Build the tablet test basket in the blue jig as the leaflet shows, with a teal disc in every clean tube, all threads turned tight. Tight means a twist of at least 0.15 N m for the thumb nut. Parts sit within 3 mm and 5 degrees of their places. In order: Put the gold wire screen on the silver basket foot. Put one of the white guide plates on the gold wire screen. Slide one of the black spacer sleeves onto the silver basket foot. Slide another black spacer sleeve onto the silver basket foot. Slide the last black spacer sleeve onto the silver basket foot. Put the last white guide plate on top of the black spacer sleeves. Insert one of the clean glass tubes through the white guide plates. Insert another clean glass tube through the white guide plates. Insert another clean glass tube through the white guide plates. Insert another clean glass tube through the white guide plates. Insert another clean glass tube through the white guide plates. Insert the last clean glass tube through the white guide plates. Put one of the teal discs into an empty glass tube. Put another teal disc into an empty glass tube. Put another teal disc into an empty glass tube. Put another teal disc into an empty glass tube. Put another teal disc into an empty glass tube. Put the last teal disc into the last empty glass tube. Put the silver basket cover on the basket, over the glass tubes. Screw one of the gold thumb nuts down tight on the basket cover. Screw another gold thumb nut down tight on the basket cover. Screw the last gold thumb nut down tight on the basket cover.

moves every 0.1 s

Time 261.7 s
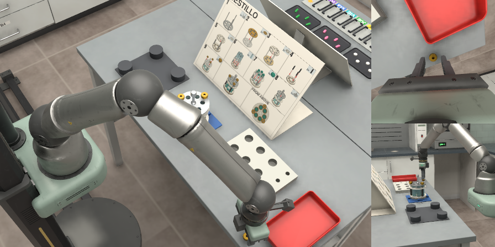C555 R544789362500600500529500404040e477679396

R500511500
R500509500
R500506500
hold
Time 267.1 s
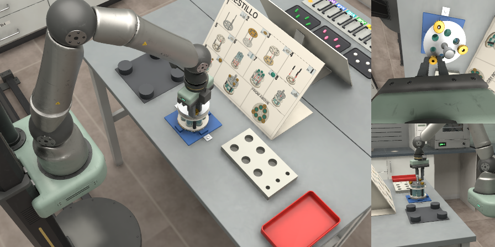C555 R508766451500600500571500571021e442652422

R501500500500551500500
R501500500500551500500
R501500500500551499500
R500500501500551499500
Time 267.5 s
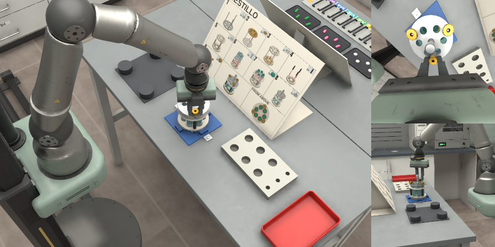C555 R508766450500600500600500500021e441652425

R500500501500550500500
R501500501500550500500
R501500500500551500500
R501500500500551500500
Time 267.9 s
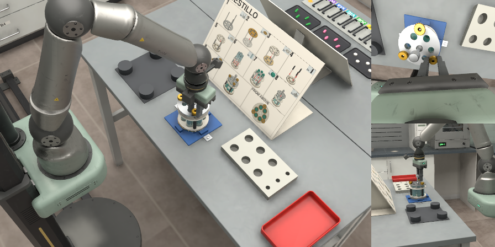C555 R508766450500600500571500430021e440652427

R501500500500550500500
R501500500500550499500
R501500500500551499500
R501500500500551500500
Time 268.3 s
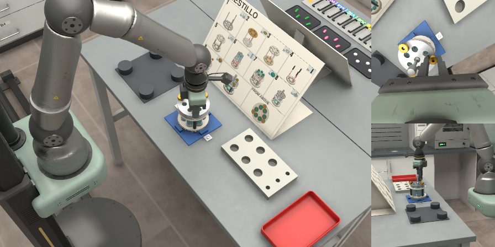C555 R508767451500600500502500400021e440652430

R501500500500550500500
R501500500500550500500
R500500500500551499500e499500501
R500500500500551499500
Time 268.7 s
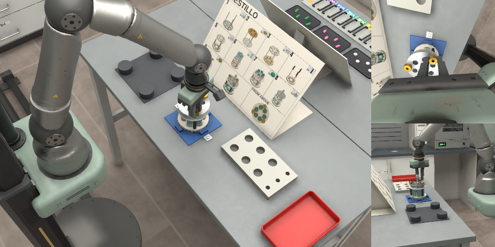C555 R508767451500600500431500428021e439652431

R501500500500550500500
R501500500500550500500
R501500500500551500500
R500500500500551500500
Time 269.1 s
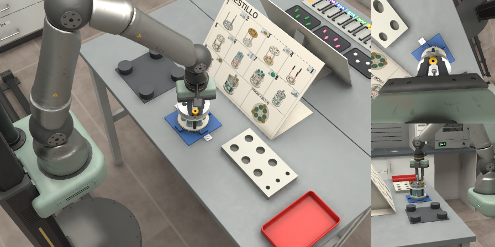C555 R508767451500600500400500497021e439652433

R500500500500550500500
R500500500500550500500
R500500499500547500500
R500500500500540500500
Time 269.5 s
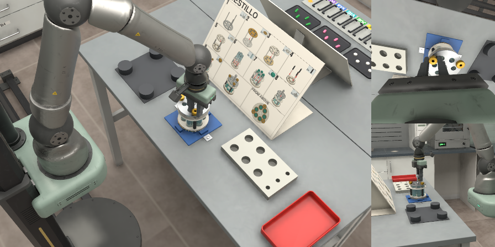C555 R508767451500600500425500566021e438652436

R500500500500528500500
R500500500499513500500
hold
R500500500500500500500
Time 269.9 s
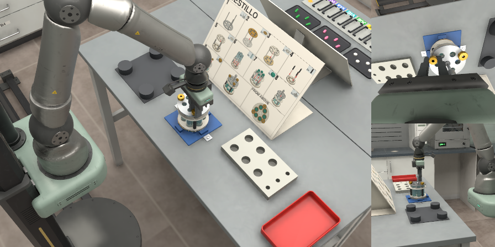C555 R508767451500600500445500583021e438652437

hold
R500500500500491500510
R500500500500475500505
R500500500500460500500
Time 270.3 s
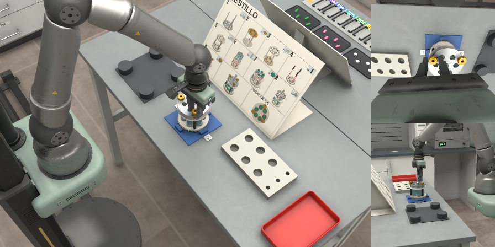C555 R508767451500600500425500566026e438652436

R500500500500449500500
R500500500500445500500
R500500500500444500500
R500500500500443500500
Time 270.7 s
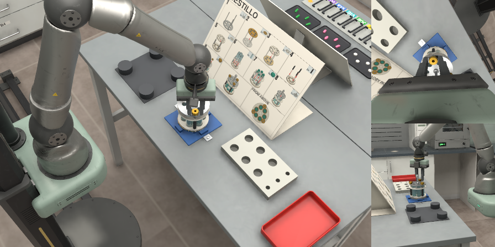C555 R508767451500600500401500488026e438652434

R500500500500443500500
R500500500500443501500
R500500500500443501500
R500500500500443500500
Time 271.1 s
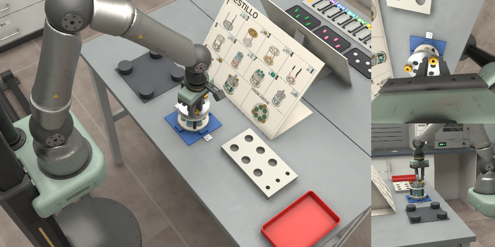C555 R508767451500600500446500416026e439652431

R500500500500444500500
R500500500500443500500
R500500500500443500500
R500500500500443500500
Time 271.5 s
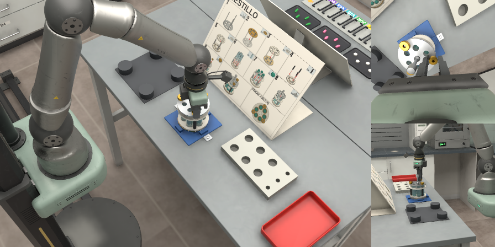C555 R508767451500600500531500405026e440652429

R500500500500444500500
R500500500500444500500
R500500499500443500500
R500500499500443500500
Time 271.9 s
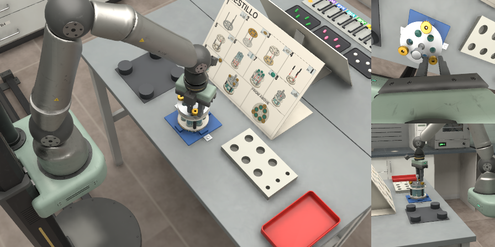C555 R508767450500600500593500462026e441652426

R500500500500444500500e504501491
R500500500500443500500
R501500500500443500500
R500500501500443500500
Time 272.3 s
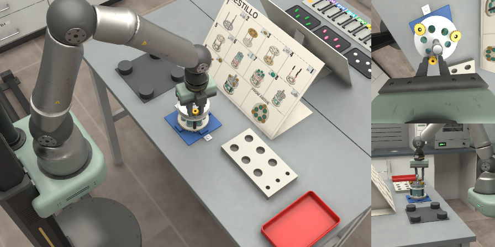C555 R508767451500600500588500547026e442652423

R500500500500444500500
R500500499500444500500
R500500500500443500500
R500500500500447500500
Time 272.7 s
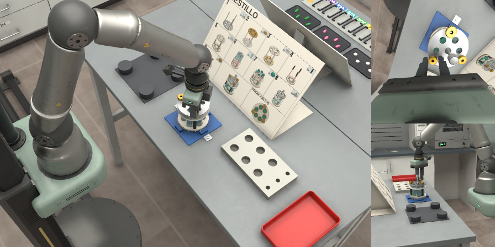C555 R508767451500600500521500598026e443653420

R500500500500454500500
R500500500500477500490
R500500500500510500500
R500500500500535500500
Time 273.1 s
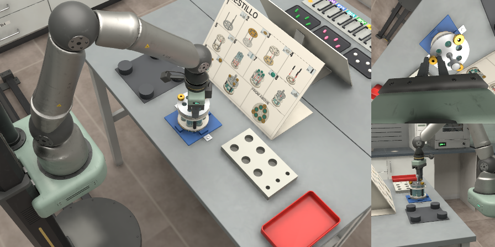C555 R508767451500600500508500600021e444653419

R500500500500548500500
R500500500500554500494
R500500500500555500500
R500500500500555500500
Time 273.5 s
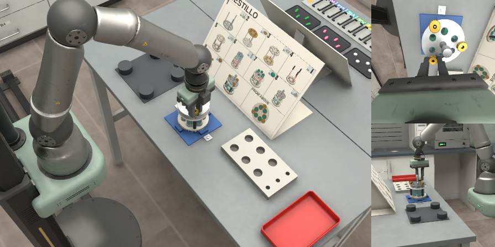C555 R508767450500600500578500562021e442652422

R500500500500555500500
R500500500500554500500
R500500501499554500500
R500500501499555500500
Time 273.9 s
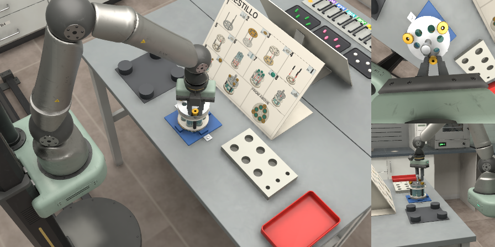C555 R508767451500600500599500483021e441652425

R500500500500555500500
R501500500500554500500
R501500500500554500500
R501500500500555500500
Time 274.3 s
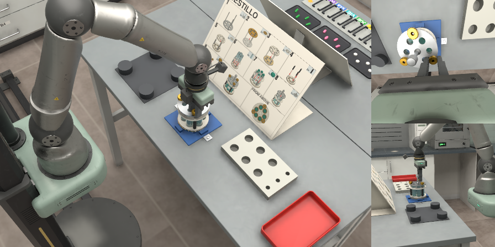C555 R508767450500600500553500415021e441652428

R501500500500555499500
R501500500500555499500
R501500500500555500500
R501500500500554500500
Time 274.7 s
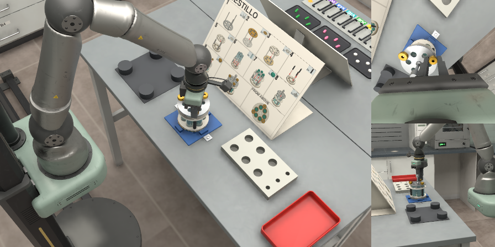C555 R508767451500600500472500404021e440652430

R501500500500554500500e499500502
R501500500500555500500
R500500500500555500500
R500499500500555499500
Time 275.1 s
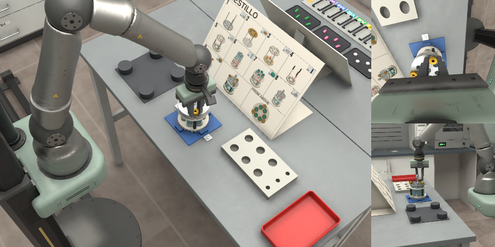C555 R508767451500600500410500457021e439652432

R500499500500555499500
R501499499500554500500
R500499499500554500500
R500499500500555500500
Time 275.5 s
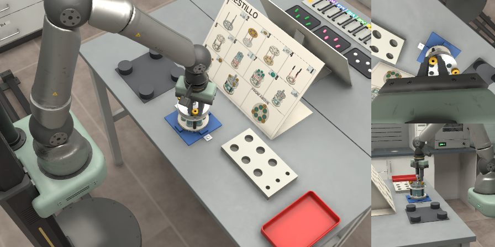C555 R508767451500600500408500539021e438652435

R500499500500555500500
R500499500500551500500
R500499500500544500500
R500499500500531500500
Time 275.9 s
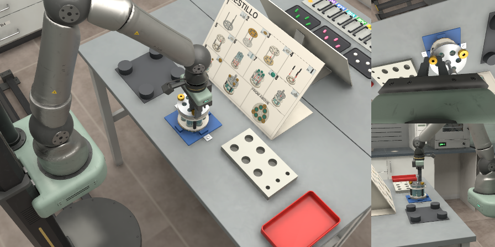C555 R508767451500600500456500590021e437652437

R500499500500514500500
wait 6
R500498500
hold
hold
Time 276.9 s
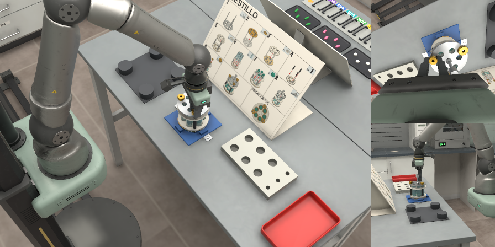C555 R508767451500600500462500593021e437652438

R500499499500484501510
R500499499500466501505
R500499500500455500500
R500500500500449500500
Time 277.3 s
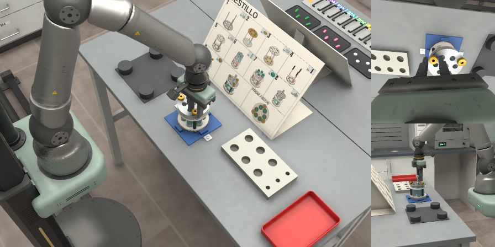C555 R508766451500600500420500560026e438652436

R500500500500446500500
R500500500500445500500
R499500500500445500500
R500500500500445500500
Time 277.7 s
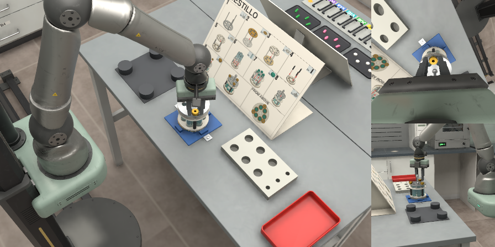C555 R508766450500600500402500480026e438652434

R500500500500446500500
R500500501500446501500
R500500500500445501500
R500500500500445500500
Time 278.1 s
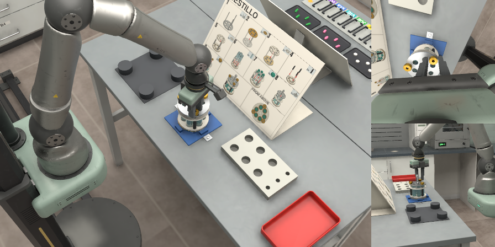C555 R508766450500600500450500414026e439652431

R500500500500445500500
R500500500500445500500
R500500500500446500500
R500500500500446500500e503500491
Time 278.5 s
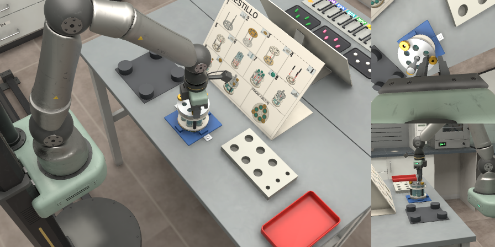C555 R508766451500600500531500405026e440652429

R500500500500445500500
R500500500500445500500
R500500501500446500500
R500500500500445500500
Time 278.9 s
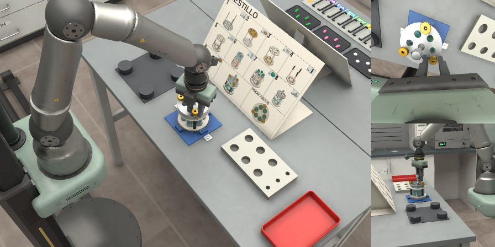C555 R508766451500600500592500460026e441652426

R500500499500445500500
R500500500500446500500
R500500500500446500500
R500500500500445500500
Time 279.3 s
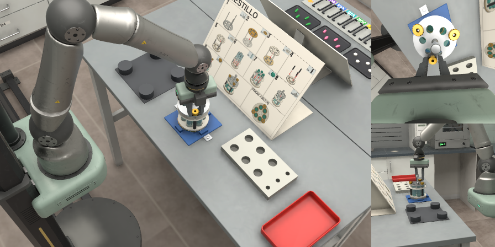C555 R508766451500600500591500542026e442652423

R500500500500445500500
R500500500500446500500
R500500500500446500500
R500500500500446500500
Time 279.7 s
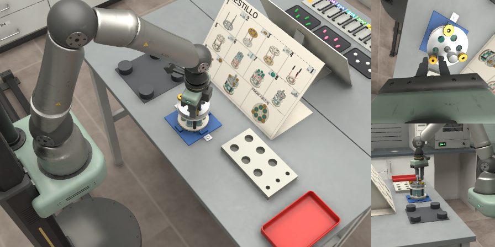C555 R508766451500600500530500596026e443652420

R500500500500452500500
R500500500500464500490
R500500500500494500500
R500500500500525500500
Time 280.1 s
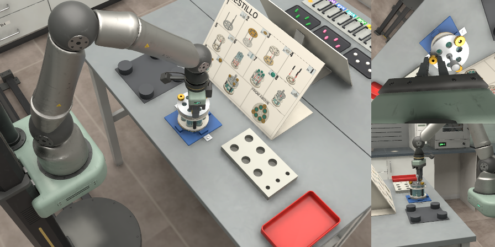C555 R508766451500600500500500600021e443653419

R500500500500544500500
R500500500500552500494
R500500500500554499500
R500500500500554500500
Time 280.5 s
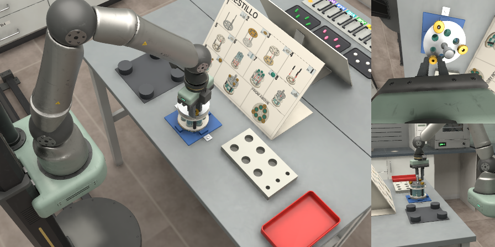C555 R508766450500600500571500570021e442652422

R500500500500554500500
R500500500500555500500
R500500500500555500500
R501500501500555500500
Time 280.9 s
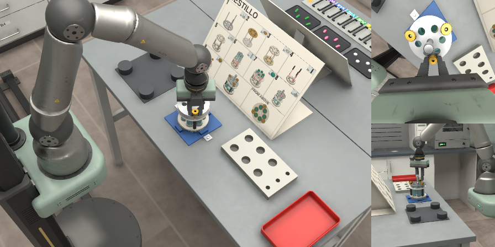C555 R508766450500600500600500494021e441652425

R501500501500555500500
R501500501500555500500
R501500500500555500500
R501500500500554500500
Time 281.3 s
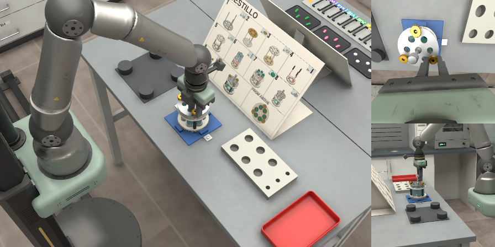C555 R508766450500600500562500421021e440652427

R501499500500554500500
R501499500500555500500
R501499500500555500500
R501499500500555499500e499500502
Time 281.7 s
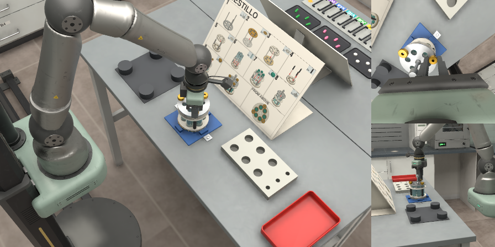C555 R508766451500600500482500402021e440652430

R501499500500554499500
R501499500500554500500
R501499500500555500500
R501499500500555500500
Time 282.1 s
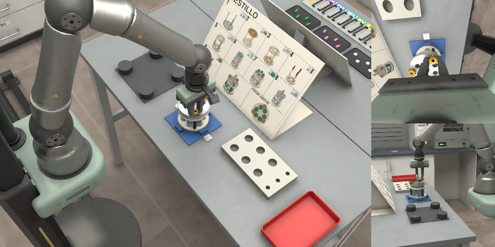C555 R508767451500600500415500448021e439652432

R500499500500555500500
R500499500500555500500
R500499500500554500500
R500499500499554500500
